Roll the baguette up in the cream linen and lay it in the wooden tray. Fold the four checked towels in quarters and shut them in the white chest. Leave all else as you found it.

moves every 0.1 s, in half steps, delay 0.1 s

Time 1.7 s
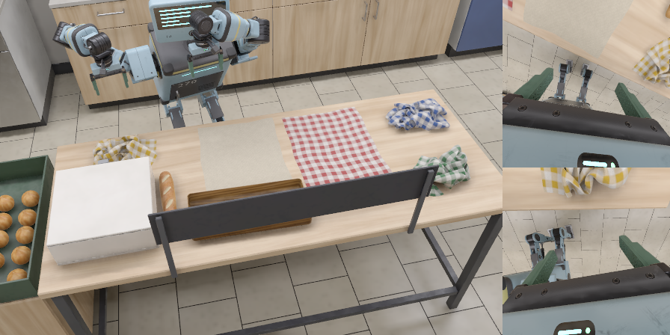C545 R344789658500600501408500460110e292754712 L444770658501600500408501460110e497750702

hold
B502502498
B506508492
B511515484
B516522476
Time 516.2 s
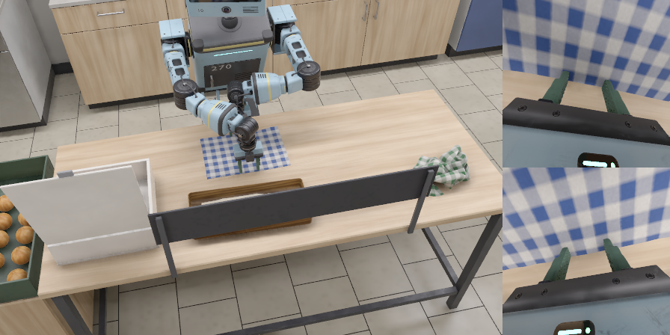C545 R485843592500600500598500519060e423781638 L471843646501600493402499481060e548781664

R500508498502500500490 L500510502500500498490
R500508498500502498490 L500510502500500500490
R502506498500500498490 L502510502502500500490
R502508496500500500490 L502510504502500498490
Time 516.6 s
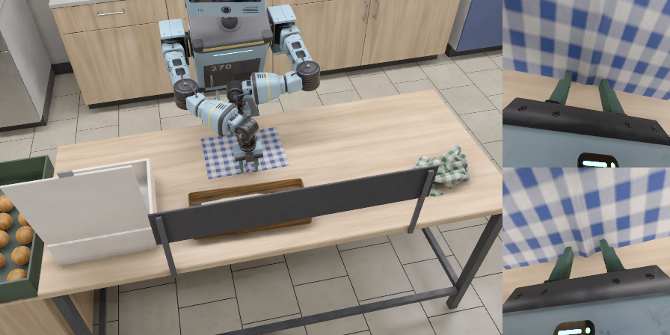C545 R485843592500600500598500519048e424781638 L471843647501600492402499481048e548781663

R502508496500500500490 L502510504500500498490
L500510504
R502506496500500498490 L502510504502500500490
R502506494
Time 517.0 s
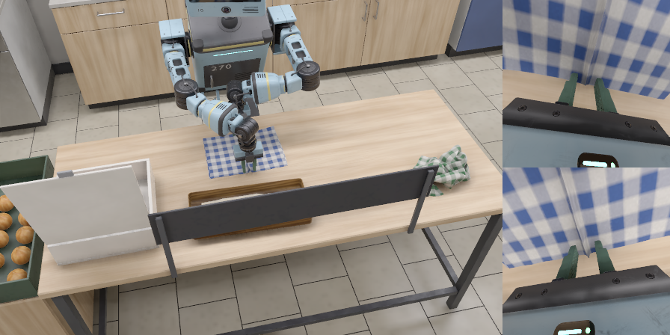C545 R485843591499600500598501519031e424781638 L471843647501600492402500481031e547781663

R502508494500500500490 L502510504502500498490
R500508494500500500490 L502510506502500498490
R500506496498500500494 L502510506502500500494
R500506494498500498494 L502510506502500500494
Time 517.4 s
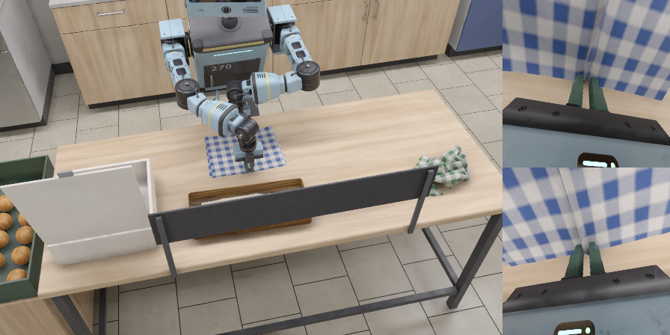C545 R485843591500600501598500519012e425781639 L471843647501600492402500480012e547781663

hold
R500506496500500500500
hold
hold
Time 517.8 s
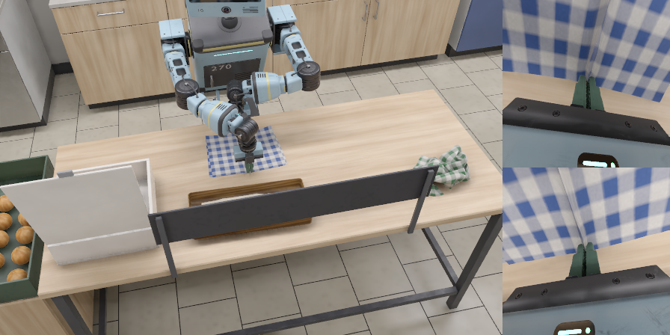C545 R486843590500600500598500519003e425781639 L471843648501600492402499480004e548781664

R500500496 L502502504
R500492498 L502494504
R498478498 L502480502
R498466500 L502468500e504476500
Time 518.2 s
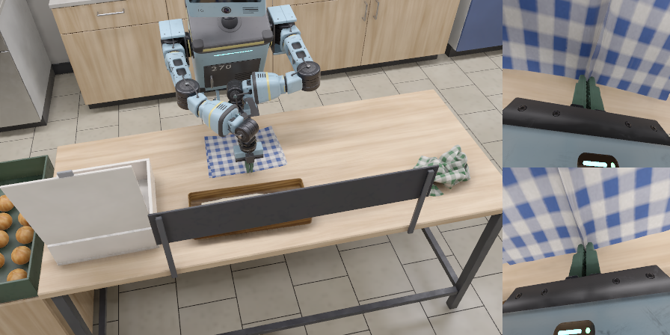C545 R486843590500600500598500519003e425781639 L471843648501600493402500480004e548781664

R498462502 L502464500e502472500
R498464502 L500466498
R498472502 L500474498
R500482502 L500480500
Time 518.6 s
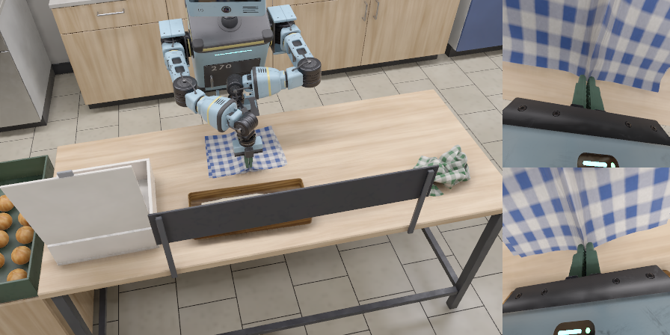C545 R485835590500600500598500519003e424777638 L471835648501600493402500480004e548776664

R500492502
hold
hold
R500500498
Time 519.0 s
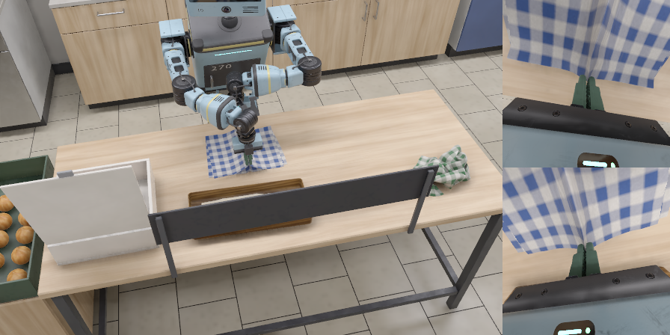C545 R485833591500600500598500519003e423776638 L471833648501600493402500481004e548775664

hold
hold
R500504506
R499506514
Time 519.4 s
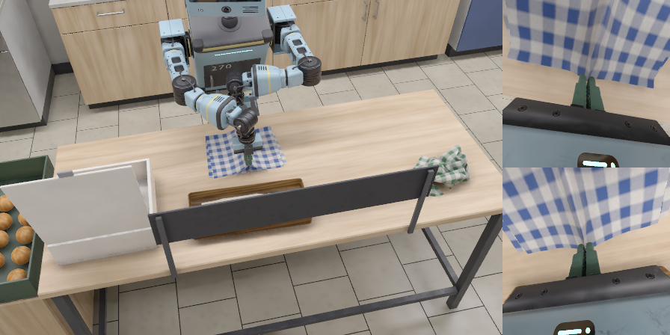C545 R485833590500600500598500519003e423776638 L471833648501600493402500480004e548775664

R497510520
R497514524e480500493
R497518522
R497518518
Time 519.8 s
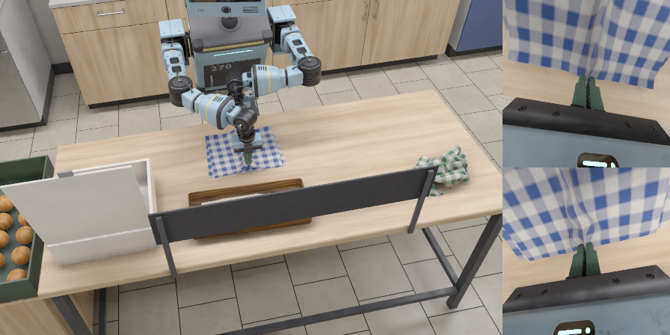C545 R485835595500600500598500519003e420776637 L471833648501600493402500481004e548775663

R499522514
R500524508
R500522504
R500518504500500500512
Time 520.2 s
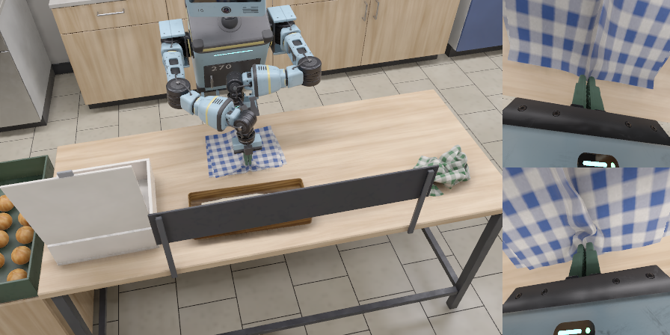C545 R484840597500600500598500519003e417778637 L471833648501600493402500481004e548775663

R500510502
hold
hold
R502500500500500500516
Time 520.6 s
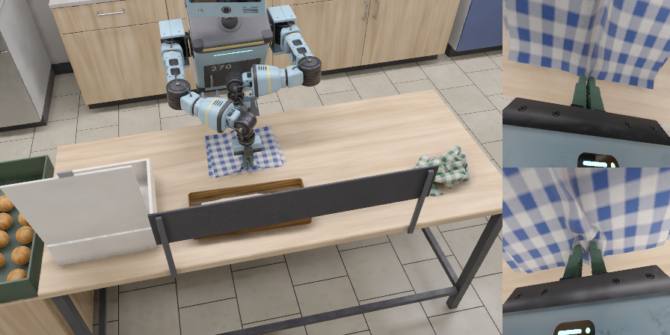C545 R484842598500600500598500519015e417780637 L471833648501600493402500480004e548775663

hold
hold
hold
R500500500500500500515
